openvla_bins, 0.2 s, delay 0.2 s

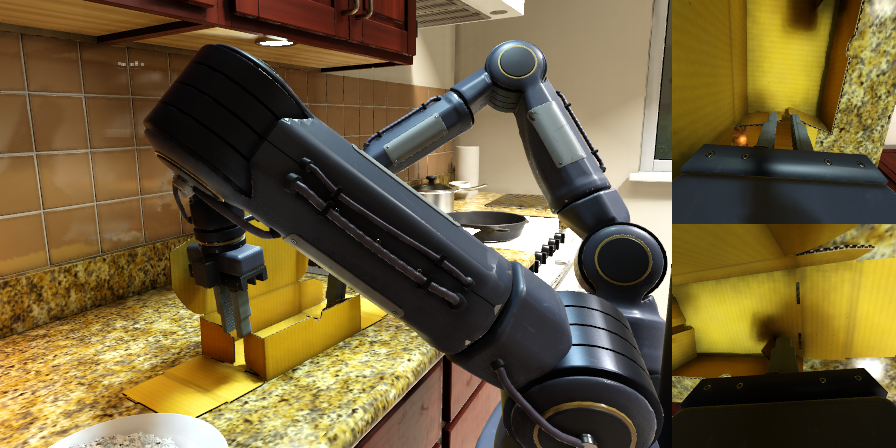R -4 144 874, -14 99 9, 61 1 79, 0. L -143 145 744, 9 95 29, 79 11 -61, 20. Base. Camera 341, -2 -98 -19

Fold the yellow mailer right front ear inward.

128 128 128 128 128 128 0 128 128 128 128 128 128 53 128 128 128
